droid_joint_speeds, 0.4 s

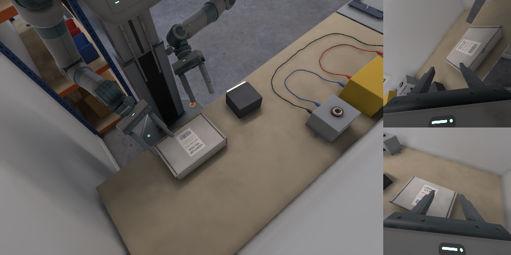R joints -28 9 -5 137 9 -61 -4, 411 -198 164, 72 18 -67, 24 -97 -1, 80. L joints -7 30 -72 131 -51 -70 29, 337 45 164, 83 -23 -50, -50 -71 -50, 80. Torso joints 916. Base. Camera 818 -243 908, -45 19 -87, 60 79 -14

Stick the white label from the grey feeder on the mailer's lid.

[0.00, 0.00, 0.00, 0.00, 0.00, -0.01, 0.00, 0.37, 0.00, 0.00, 0.00, 0.00, 0.00, 0.00, 0.00, 0.37, 0.000, 0.000, 0.000, 0.000]
